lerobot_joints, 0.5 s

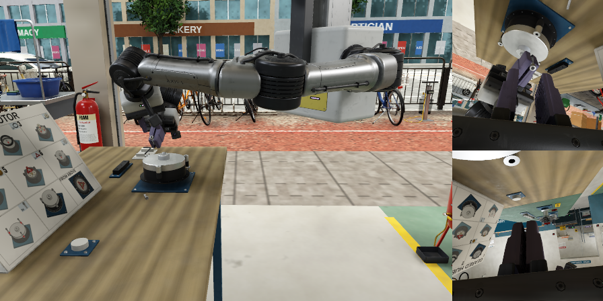R joints 80 48 -91 115 56 -40 32, 550 -104 160, 51 56 -65, -74 67 0, 3. L joints 87 8 -82 60 117 -88 -54, 580 -51 224, -36 -43 -83, 91 -34 -22, 24. Torso joints 334. Base. Camera 886 799 399, -52 -81 -27, -84 54 -1
{"right_j1.pos": 80.4, "right_j2.pos": 47.6, "right_j3.pos": -91.3, "right_j4.pos": 115.2, "right_j5.pos": 56.4, "right_j6.pos": -40.2, "right_j7.pos": 32.4, "right_grip.pos": 3, "left_j1.pos": 87.5, "left_j2.pos": 8.4, "left_j3.pos": -81.9, "left_j4.pos": 60.3, "left_j5.pos": 117.3, "left_j6.pos": -87.9, "left_j7.pos": -54.5, "left_grip.pos": 25, "t1.pos": 333.6, "forward.pos": 0.0, "left.pos": 0.0, "turn_left.pos": 0.0}

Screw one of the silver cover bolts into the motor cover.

{"right_j1.pos": 80.5, "right_j2.pos": 47.5, "right_j3.pos": -91.5, "right_j4.pos": 115.0, "right_j5.pos": 58.1, "right_j6.pos": -38.7, "right_j7.pos": 29.6, "right_grip.pos": 0, "left_j1.pos": 85.9, "left_j2.pos": 6.1, "left_j3.pos": -81.9, "left_j4.pos": 58.4, "left_j5.pos": 116.5, "left_j6.pos": -86.9, "left_j7.pos": -55.4, "left_grip.pos": 25, "t1.pos": 333.9, "forward.pos": -0.1, "left.pos": 0.0, "turn_left.pos": 0.0}
